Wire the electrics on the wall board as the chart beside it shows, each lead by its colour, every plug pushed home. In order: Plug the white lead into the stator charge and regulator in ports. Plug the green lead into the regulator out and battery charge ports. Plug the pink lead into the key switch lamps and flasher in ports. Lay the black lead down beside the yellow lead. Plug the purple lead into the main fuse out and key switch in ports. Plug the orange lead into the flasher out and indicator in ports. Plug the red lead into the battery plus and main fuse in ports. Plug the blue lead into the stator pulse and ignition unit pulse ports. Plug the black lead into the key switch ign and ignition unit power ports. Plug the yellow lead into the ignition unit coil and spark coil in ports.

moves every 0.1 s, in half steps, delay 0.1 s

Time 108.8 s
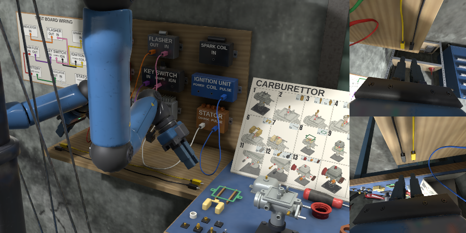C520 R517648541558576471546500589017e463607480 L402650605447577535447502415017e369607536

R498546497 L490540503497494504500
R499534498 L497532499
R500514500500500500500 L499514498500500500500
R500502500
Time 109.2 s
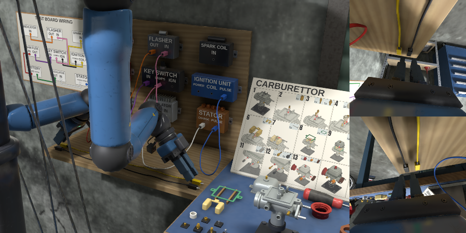C520 R516657540556576469549499587017e463607481 L400657606443576531451500413017e371607538

hold
hold
R498514501498502501500 L502514499
R498528501 L501528497502502499500
R500530500501502502500 L499530498
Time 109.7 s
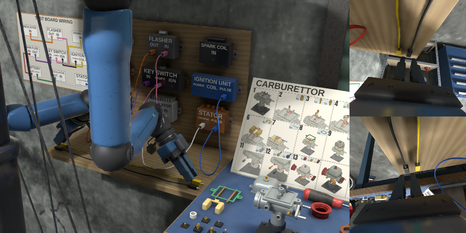C520 R516658540556576468549500587017e464607482 L400658606444576531451500413017e371607537

R500524500 L499524498
R499512498 L499514498
hold
R500500500
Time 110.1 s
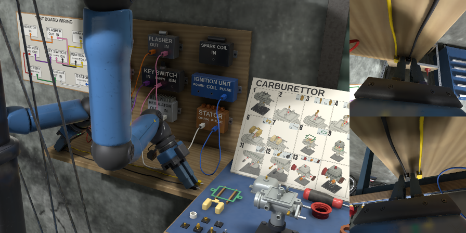C520 R516664540555577468550500586017e464607482 L400664605444576532451501413017e371607537

R500500500500500500483 L500500500499500498483
hold
hold
hold
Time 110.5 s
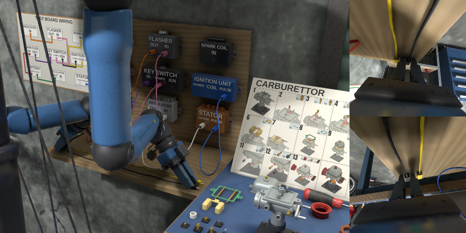C520 R516664540555577468550500586017e464607482 L400664606445577532451501413017e371607537

hold
hold
hold
hold
R500480500 L500480500
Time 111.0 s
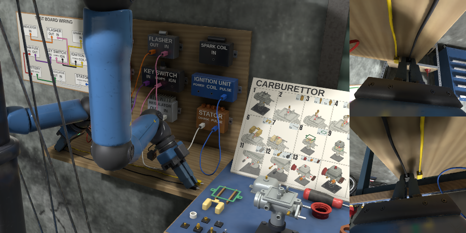C520 R516664540555577468550500586012e464607482 L400664605445577532451501413012e371607537

R500460500 L500458500
R500444500 L502444499500502500500
R500436500499496498500 L507436501501504502500
R500430504501488497500 L526434501502514499500
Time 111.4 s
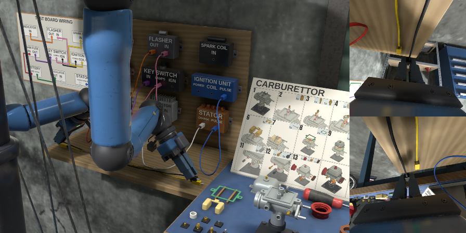C520 R516654540555577468550500587012e464607482 L401654605445577533449501414012e370607537

R499430507505480497500 L545436502503524496500
R499436510507474496500 L558442502503530496500
R500444512507470496500 L568448503503534496500
R499450514510468497500 L576454501500536496500
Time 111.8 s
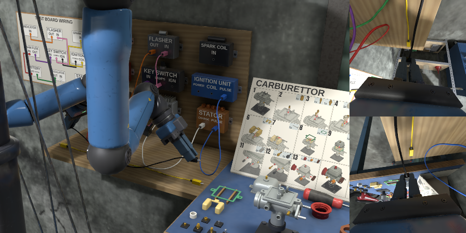C520 R516640542561577481535495594012e463607477 L411641606454578544434504425012e371607537

R499454514511466499500 L581456498498536497500
R500458516511466499500 L581458493499536498500
R498462517511466499500 L579460490499534498500
R495464516511466499500 L576460485496534497500
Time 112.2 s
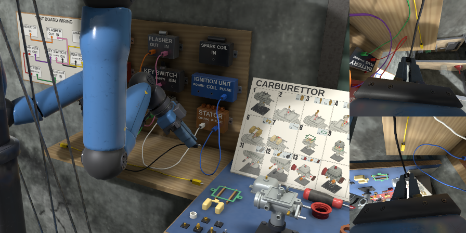C520 R516630545564577503510487599012e461606469 L429631605469579554416505445012e376607540

R495464516511466499500 L573460482496536497500
R498466517512466500500 L565462477496536497500
R498468517510466501500 L560462471498536497500
R497468515510468501500 L556462469500536496500
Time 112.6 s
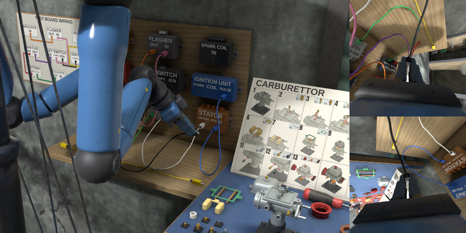C520 R515622549560576526484480597012e458604462 L444623600486580558405505470012e382606541

R497468515511470503500 L550464467498536497500
R498470517509470504500 L548464466498536497500
R498472517509468504500 L548464466498534497500
R497470520509468504500 L547466465498534497500
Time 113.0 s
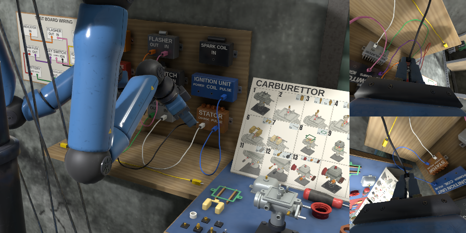C520 R514616553550574544462472588012e453603461 L455615593504581559400507497012e385606541

R499470519509470504500 L547466465498536497500
R499470519507470505500 L547464465499536498500
R499470519508468507500 L547464465497536499500
R498468522509468509500 L549464465497536499500
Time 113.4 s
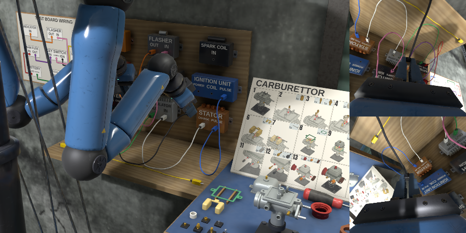C520 R514609557535573559444465575012e451604465 L466607585521581554403509523012e389605540

R498470524509468509500 L552464466498536501500
R501472530510468510500 L554466470501534506500
R503474535511468512500 L555472476501530511500
R510484542511474515500 L555486496505518520500
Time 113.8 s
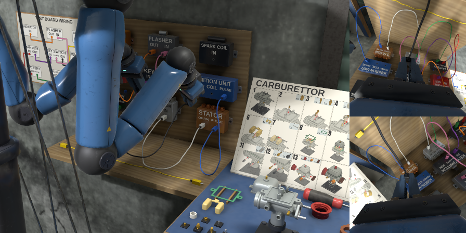C520 R514602563514569571431455557012e455606476 L477599578531582547412506548012e397603541

R515498547512480516500 L551500522510506526500
R516508548512486516500 L545512539512498530500
R516512548511492515500 L539518549513492532500
R513518557508494514500 L535522563515492531500
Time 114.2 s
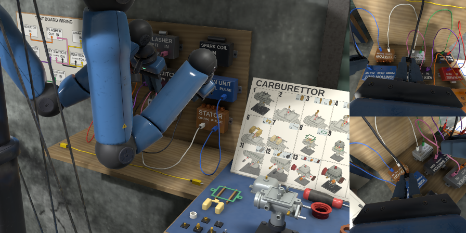C520 R517602573495563577430443542012e465607485 L488600583516584552415485551012e412597543

R510520568507494512500 L531526576515492526500
R502522577504496507500 L523528586514496517500
R498522579502500503500 L513528589513500507500
R498518574 L509524582512504498500
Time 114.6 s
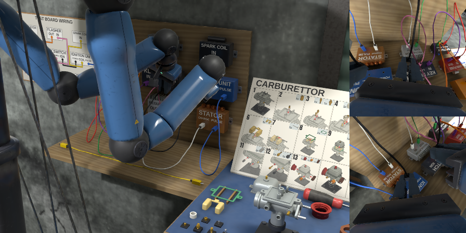C520 R519607589488560579433436537012e473606491 L494606600499579561418465544012e422590548

R500512564 L507518570514508492500
R503508551 L505514554513508490500
R507504537 L505508541510506490500
R505502520 L506504522507504492500
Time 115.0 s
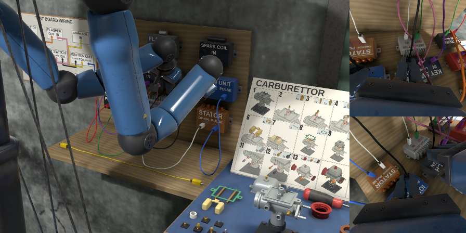C520 R519610602488559580433436537012e477605499 L496610614505574567418465545012e421590552

L501502506503502496500
hold
L499498498
L500498500
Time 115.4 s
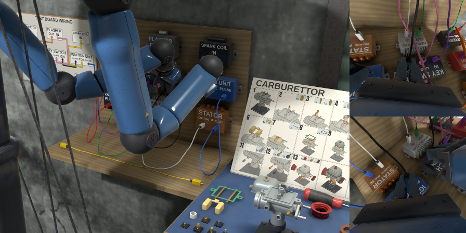C520 R520610603488559580433436538012e478604500 L497610616508572569418466546012e419591552

hold
hold
hold
hold
hold
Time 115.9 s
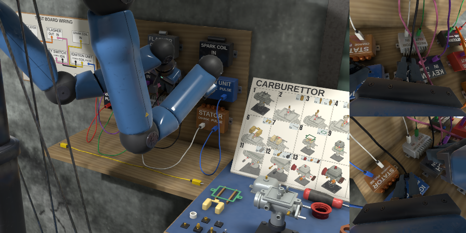C520 R520610603488559580433436538012e478604500 L497610616508572569418466546012e419591552

hold
R504498507 L504498507
R511498515 L507498517
R513498518 L509500520
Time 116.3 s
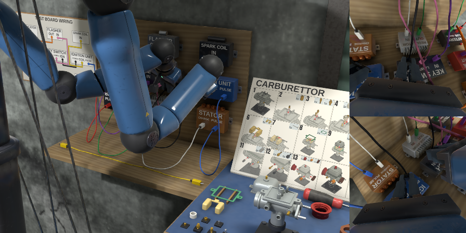C520 R520610604488559580433436538012e479604501 L497610617508572569418466545012e419591553

R511500519 L510500517
R512502521 L511500519
R512502525 L512502525
R513504527 L514504529
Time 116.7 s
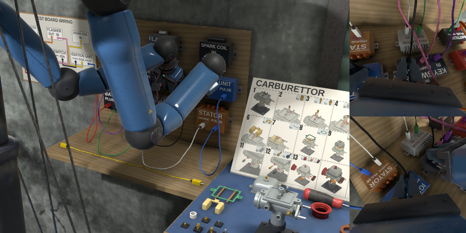C520 R522610607487560579433436538012e481603504 L498610619507573568418466545012e422589555

R515506531 L516506532
R510506526 L513506527
R512506525503502498500
hold
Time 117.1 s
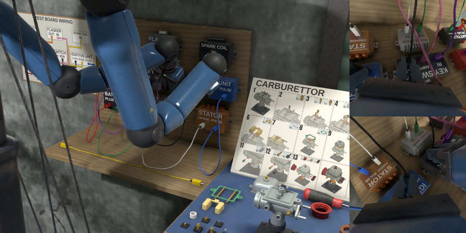C520 R522610608487560579433436538012e482602506 L499610621507573568418466545012e423587556

hold
R504502511 L506504510
R499500498 L500500500
R498500497 L499500498
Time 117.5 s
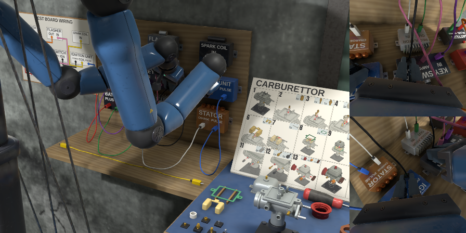C520 R522610608487559579433436537012e482603505 L499610621508573568418466546012e422588555

hold
hold
L499498503
hold
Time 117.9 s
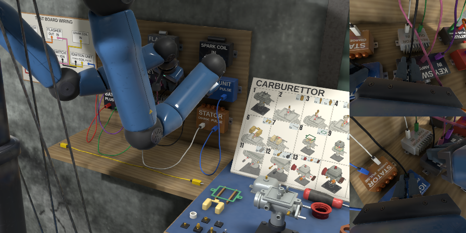C520 R522610608488559580433436537012e481603504 L499610621508572568418466546012e421589555

R499498498500500500510 L498498501500500500510
R499498498500500500509 L500498500500500500509
hold
hold
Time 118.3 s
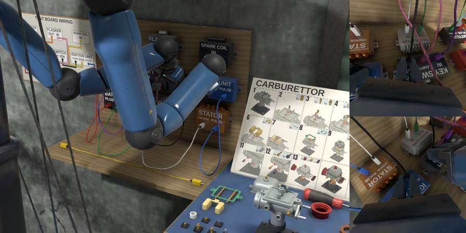C520 R522610608488559580433436537021e481603504 L499610621508573568418466546019e421589555

L499500498
hold
R497498490 L495496491
R492492474 L491490475
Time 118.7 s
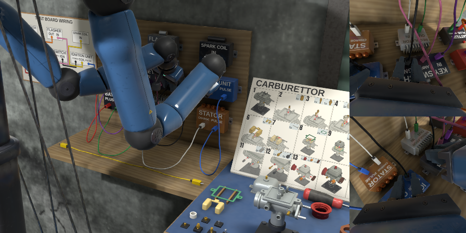C520 R522610607488559580433436537021e481603503 L499610620508573568418466546021e421589555

R490486458 L485484458
R489482444 L482478444498498501500
R491484431 L483480429493496504500
R494486423 L485482417488494507500
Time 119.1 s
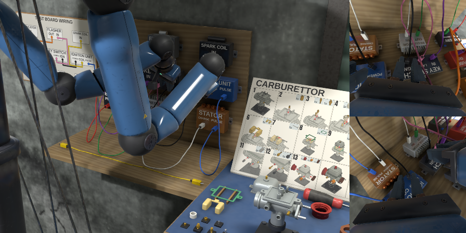C520 R520607597488559580433436537021e478605498 L495606610507574567418466546021e419591551

R495486418498500497500 L485482408483494503500
R493486414496502493500 L477478403478498494500
R488484422492504491500 L470478409480502484500
R483482436491506489500 L463478427482506476500
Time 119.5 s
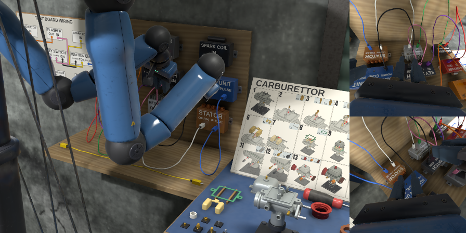C520 R519604579491561579431439539021e471607489 L491602590508582557416474548021e419592545

R480484447492508486500 L459478443483508470500
R482488452488510484500 L457482453484506468500
R486496455488516484500 L456492470486500471500
R489508460489524485500 L450508493488488479500
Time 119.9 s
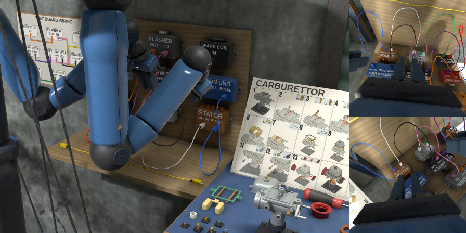C520 R515601567504567575428450548021e463607483 L482598578529584547415499553021e407599542

R494520464488528486500 L445522512492478486500
R498528471489532488500 L443530525495470491500
R499532478490534490500 L445532533497466495500
R501532481491532491500 L446532535497464499500
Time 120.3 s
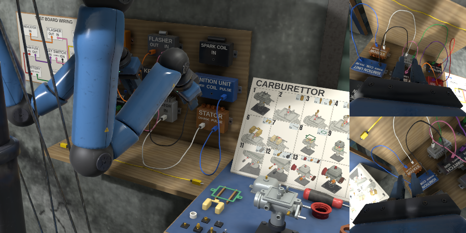C520 R514606560526571565437461567021e453606472 L470603581529583548408511537021e394604541

R505532484492532493500 L444534536498464501500
R504534486490534494500 L444536536499464503500
R504534486490534494500 L443536534499464503500
R504534486491534496500 L440536532501464502500
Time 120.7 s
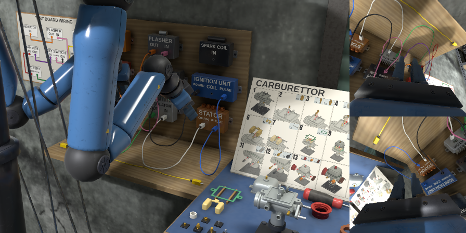C520 R514613556545574551454470584021e452604464 L458610589514584553401510511021e386605541

R504534486491534496500 L434538530503464501500
R503534489491532496500 L433538528503464501500
R503532489489532497500 L435538527504464503500
R505532488490532499500 L439538525504464503500
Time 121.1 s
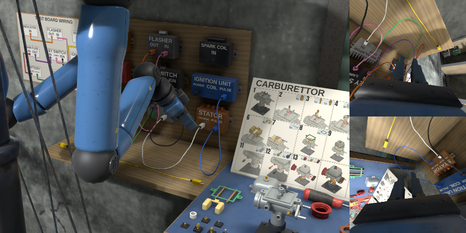C520 R515621554558575533476477594021e457604463 L444619595499583556402510483021e379607539

R506532490490532499500 L442536523504464503500
R506534490490532499500 L439536523505464504500
R504532491490530499496 L441536522503464505496
R504532491491530500500 L442536523503464505500
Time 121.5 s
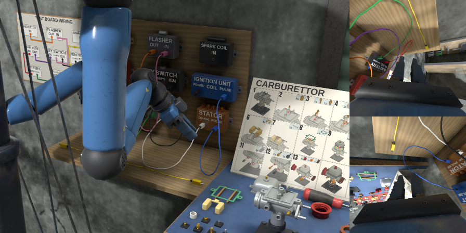C520 R516628551564576512500485599021e460606469 L430627601481581555410508457021e373607538

R507532492492530502500 L444536522503466505500
R507534492490530503500 L444536522501466506500
R506538490490530503500 L446538521501464506500
R506540490491530500500 L446540521501464506500
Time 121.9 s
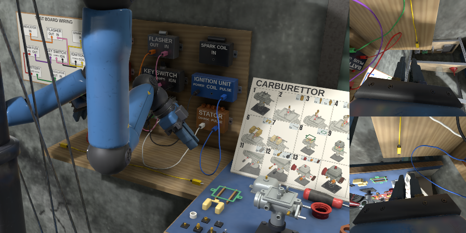C520 R518635549564577492522492597017e463607477 L418635606464579549424506435017e372607538

R507542492492528502500 L450542521499466507500
R505544493493524504500 L453544519499468507500
R505548493493522504500 L459548516498472505500
R504552495495518503500 L467552511497478504500
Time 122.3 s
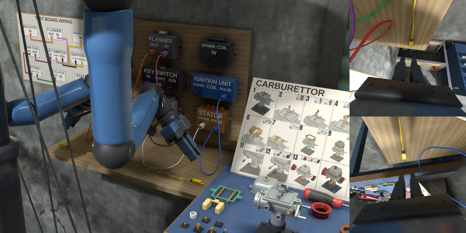C520 R519645547559576474542498591017e464607484 L407645610449577537443502418017e374607539

R503552496497512502500 L479550507499484503500
R501548497 L490546503
R499532498 L497534499
R500514500
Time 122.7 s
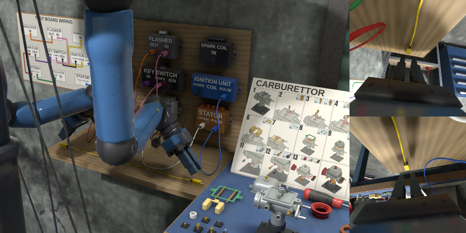C520 R520656547556576468549501587017e465607488 L403656612444576531452500413017e376607541

hold
hold
R498498501 L500500500
R498506501 L501508502498500501500
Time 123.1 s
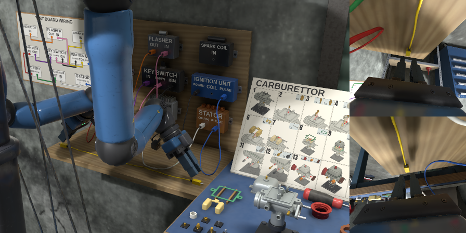C520 R520657547556576468549500587017e465607488 L403657612444577532451501413017e375607541

R500520500503502501500 L501522502498498501500
R500528500 L501528502
R500528500500502500500 L500528500500498500500
R500520500 L502520499
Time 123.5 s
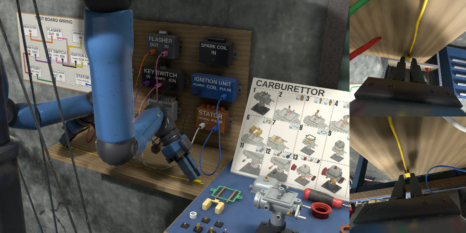C520 R520662547556577469550500587017e465607489 L403662612443576530452499412017e376607542

hold
hold
R500498500500500500483 L499500498499500498483
hold
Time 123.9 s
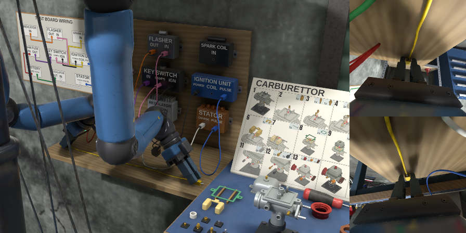C520 R520663547556577468550500587017e466607489 L403664612443577530453500412017e377607543

R500500500 L498500501500500500500
hold
hold
hold
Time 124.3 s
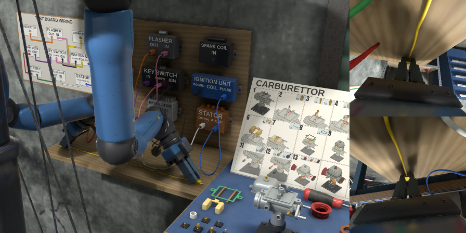C520 R520663547556577468550500587012e466607489 L403664612443577530453500412012e377607542

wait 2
R500482500 L500480500
R500460500 L502458499
R500442500500498500500 L503444498500502500500
R500432500500496500500 L507436496502504499500
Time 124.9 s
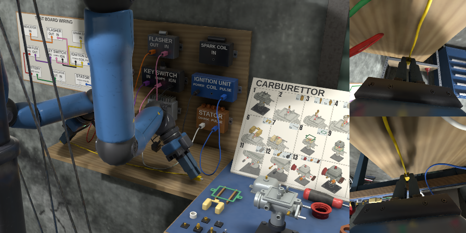C520 R520658547556577468550500587012e466607489 L404658612444577530452500412012e376607542

R501424506502490499500 L522430490505512497500
R500420512502482499500 L538432481508522493500
R499424514501476497500 L553440475509530491500
R500432516501474497500 L560450473509532491500
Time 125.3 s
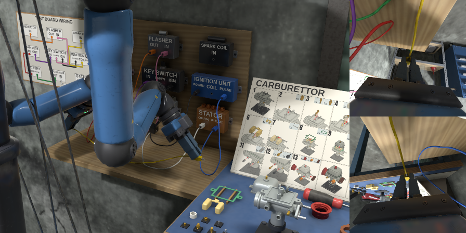C520 R519641549559577476540498592012e465607487 L410643609452578540442505419012e374607540

R499440519503472498500 L564458471508534489500
R500446521503470498500 L566464470507534487500
R500452521503470498500 L566468470507534487500
R499454519502470499500 L566470470505534488500
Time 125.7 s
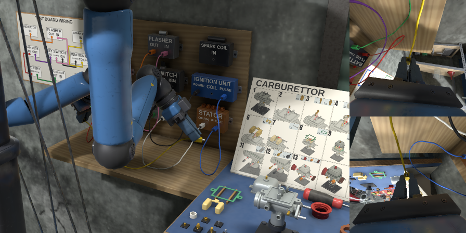C520 R519628553564577491519496598012e464607485 L424634603471578555424516437012e371607537

R499456519503470501500 L567472469504534486500
R500456521504470500500 L570474470504534486500
R500456521504470500500 L570474470502534487500
R500458521504470500500 L571474471499534487500
